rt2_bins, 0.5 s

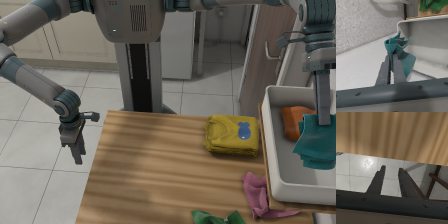R 654 -152 137, 10 0 -99, 99 -7 10, 36. L 833 556 558, 68 9 -72, -73 6 -68, 8. Base. Camera 1388 198 1184, -68 -2 -74, -2 100 -1

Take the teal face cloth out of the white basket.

0 128 128 128 128 128 128 183 113 56 129 128 129 128 246 128 128 128
